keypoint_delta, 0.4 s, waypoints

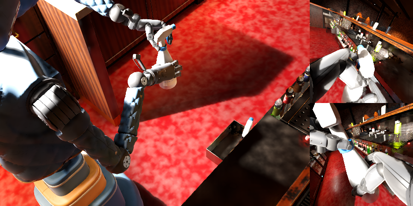R -70 1031 1024, -2 59 81, 100 -1 3, 72, tips 15 -1 124, 27 86 125, 6 89 125, -16 87 121. L -65 914 1027, 40 57 -72, -87 -1 -49, 21, tips 15 -17 123, 25 -66 123, 6 -44 64, -13 -42 57. Camera 1626, -9 78 62, 99 11 0

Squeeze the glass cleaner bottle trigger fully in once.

R500499499516498501486499499t507530500i499484498m500491499r499495500 L500500501509501505493501496t500500500i500500500m500500499r500500500
